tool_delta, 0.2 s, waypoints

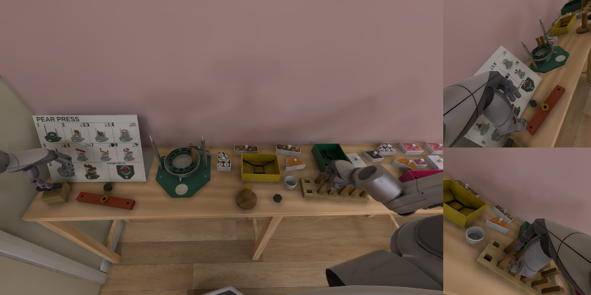R 410 645 401, 0 100 7, 10 -7 99, 14, tips 15 30 134, 16 72 135, 7 47 80, -11 43 71. L -530 541 350, 0 100 0, -48 0 -87, 48, tips 13 -18 134, 24 -83 136, 6 -83 135, -11 -84 131. Base. Head -15 48. Camera 1598, 0 75 67, 100 0 0

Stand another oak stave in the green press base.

R501499513500500500496t500503500i500495500m499500500r500500500 L500500500500500500501t500500500i500500500m500500500r500499500 B500500500 E501500
